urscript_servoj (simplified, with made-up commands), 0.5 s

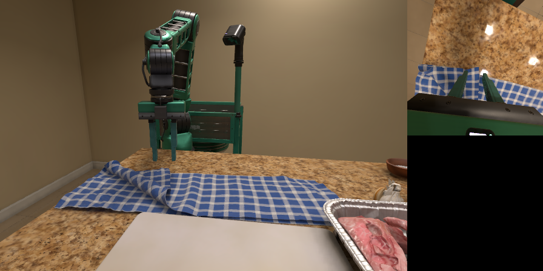R joints -45 17 -42 105 -23 60 11, 766 66 962, 0 0 -100, -23 97 0, 44. Camera 1426 323 1207, -95 -20 -25, -20 98 0
servoj([-0.7837, 0.2977, -0.7316, 1.8285, -0.3934, 1.0461, 0.1916])
rq_move(167)

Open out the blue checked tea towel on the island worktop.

servoj([-0.7721, 0.3574, -0.8074, 1.8579, -0.4575, 0.9708, 0.0211])
